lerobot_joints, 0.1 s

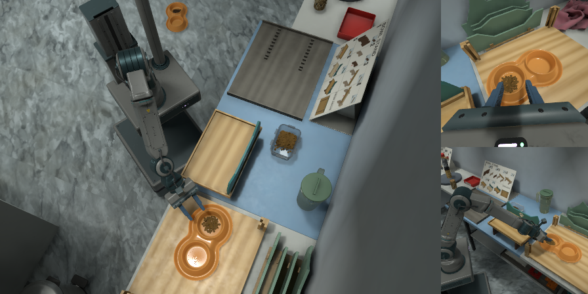R joints 11 22 -7 106 -108 -19 -85, 678 -127 141, 73 6 -68, 8 -100 0, 46. Torso joints 391. Base. Camera 1022 -195 1502, -34 20 -92, 57 82 -4
{"j1.pos": 11.3, "j2.pos": 22.2, "j3.pos": -7.3, "j4.pos": 106.2, "j5.pos": -107.9, "j6.pos": -19.4, "j7.pos": -84.7, "grip.pos": 42, "t1.pos": 391.2, "forward.pos": 0.0, "left.pos": 0.0, "turn_left.pos": 0.0}

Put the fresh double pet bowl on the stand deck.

{"j1.pos": 14.6, "j2.pos": 27.7, "j3.pos": -8.8, "j4.pos": 97.5, "j5.pos": -116.5, "j6.pos": -31.9, "j7.pos": -84.7, "grip.pos": 42, "t1.pos": 391.2, "forward.pos": 0.0, "left.pos": 0.0, "turn_left.pos": 0.0}
